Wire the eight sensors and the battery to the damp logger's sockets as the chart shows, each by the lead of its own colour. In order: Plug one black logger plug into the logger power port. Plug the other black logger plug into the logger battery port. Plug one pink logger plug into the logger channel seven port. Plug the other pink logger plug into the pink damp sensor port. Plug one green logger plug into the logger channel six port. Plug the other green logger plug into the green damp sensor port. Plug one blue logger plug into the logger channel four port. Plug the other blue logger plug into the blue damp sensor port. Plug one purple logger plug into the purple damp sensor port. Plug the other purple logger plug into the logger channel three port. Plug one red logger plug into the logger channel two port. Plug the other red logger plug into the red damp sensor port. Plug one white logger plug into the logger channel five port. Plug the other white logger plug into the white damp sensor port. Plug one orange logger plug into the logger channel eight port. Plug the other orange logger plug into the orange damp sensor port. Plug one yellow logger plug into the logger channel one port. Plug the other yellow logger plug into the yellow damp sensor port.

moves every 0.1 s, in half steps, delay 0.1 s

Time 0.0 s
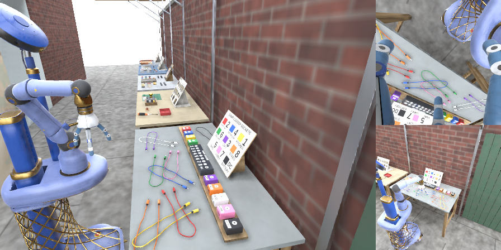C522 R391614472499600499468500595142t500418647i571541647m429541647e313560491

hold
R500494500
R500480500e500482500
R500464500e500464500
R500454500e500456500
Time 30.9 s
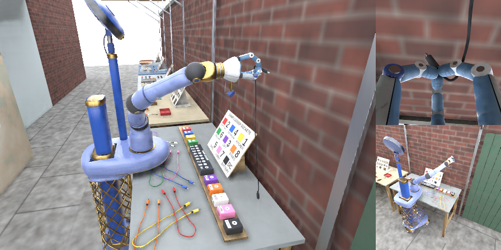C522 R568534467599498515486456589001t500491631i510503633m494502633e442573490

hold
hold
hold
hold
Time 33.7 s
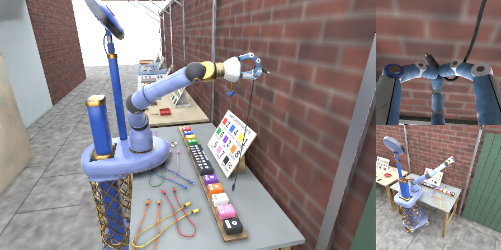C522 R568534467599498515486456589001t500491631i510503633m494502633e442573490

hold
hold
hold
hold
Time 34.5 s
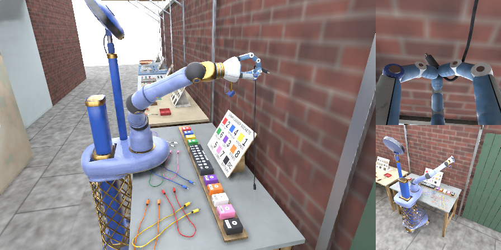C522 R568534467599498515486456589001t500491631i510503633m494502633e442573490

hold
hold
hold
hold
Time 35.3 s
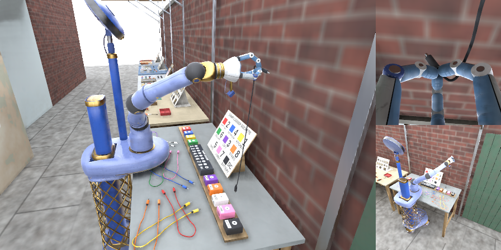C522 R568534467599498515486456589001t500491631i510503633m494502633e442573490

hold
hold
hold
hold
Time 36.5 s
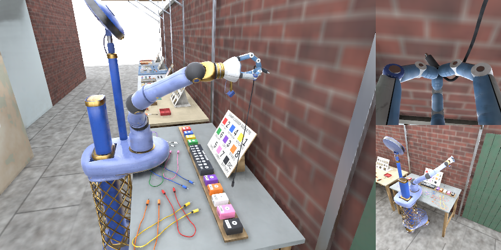C522 R568534467599498515486456589001t500491631i510503633m494502633e442573490

hold
hold
hold
hold
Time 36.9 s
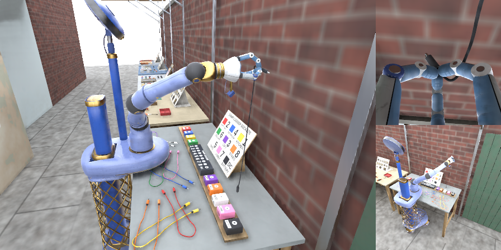C522 R568534467599498515486456589001t500491631i510503633m494502633e442573490

hold
hold
hold
hold
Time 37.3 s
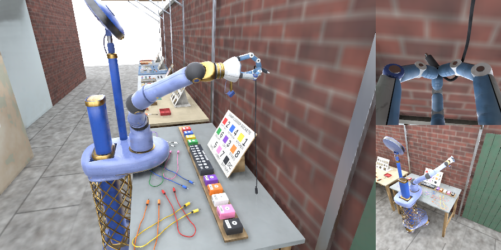C522 R568534467599498515486456589001t500491631i510503633m494502633e442573490

hold
hold
hold
hold
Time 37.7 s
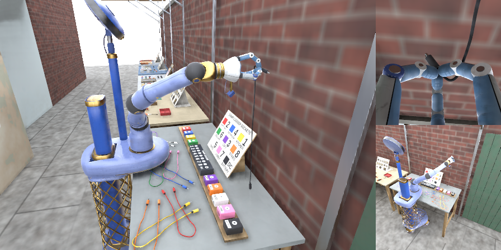C522 R568534467599498515486456589001t500491631i510503633m494502633e442573490

hold
hold
hold
hold
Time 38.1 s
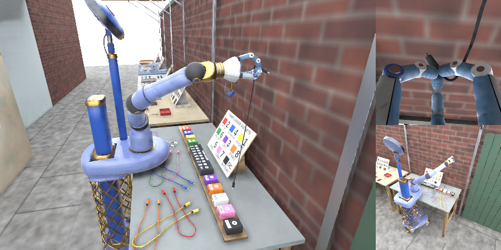C522 R568534467599498515486456589001t500491631i510503633m494502633e442573490

hold
hold
hold
hold
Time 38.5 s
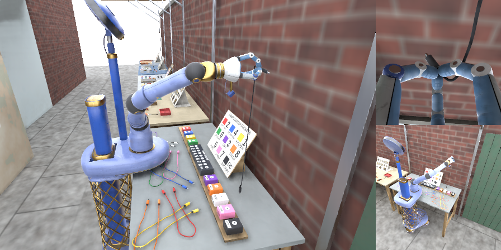C522 R568534467599498515486456589001t500491631i510503633m494502633e442573490

hold
hold
hold
hold
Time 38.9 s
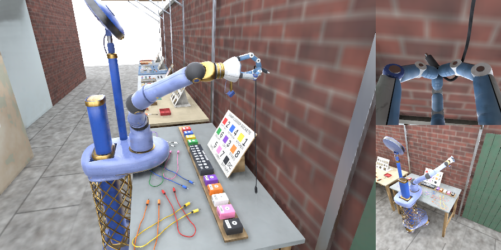C522 R568534467599498515486456589001t500491631i510503633m494502633e442573490

hold
hold
hold
hold
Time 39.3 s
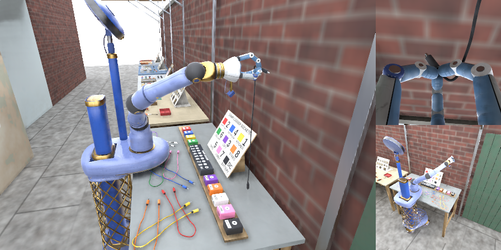C522 R568534467599498515486456589001t500491631i510503633m494502633e442573490

hold
hold
hold
hold
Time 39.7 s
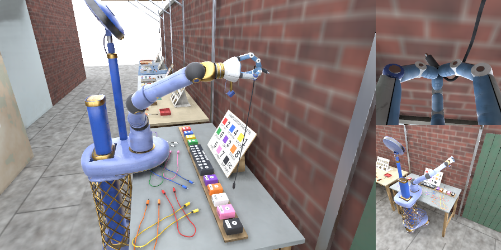C522 R568534467599498515486456589001t500491631i510503633m494502633e442573490

hold
hold
hold
hold
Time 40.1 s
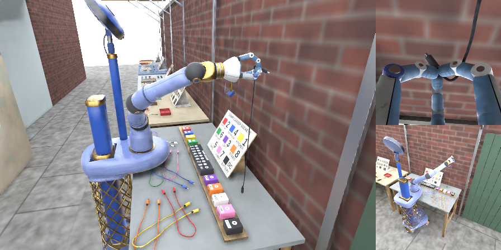C522 R568534467599498515486456589001t500491631i510503633m494502633e442573490

hold
hold
hold
hold
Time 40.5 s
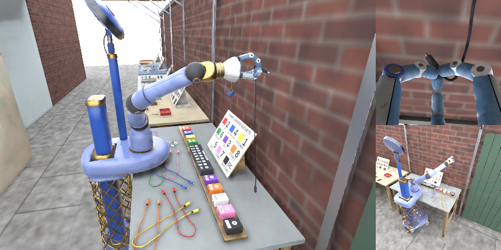C522 R568534467599498515486456589001t500491631i510503633m494502633e442573490

hold
hold
hold
hold
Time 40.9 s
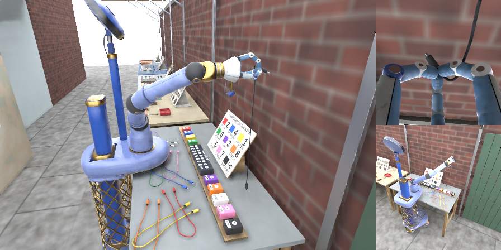C522 R568534467599498515486456589001t500491631i510503633m494502633e442573490

hold
hold
hold
hold
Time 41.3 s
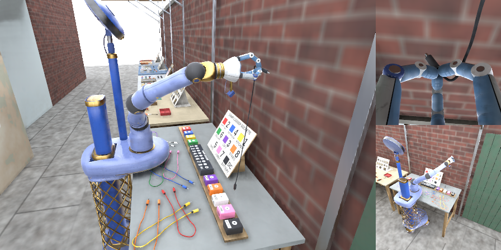C522 R568534467599498515486456589001t500491631i510503633m494502633e442573490

hold
hold
hold
hold
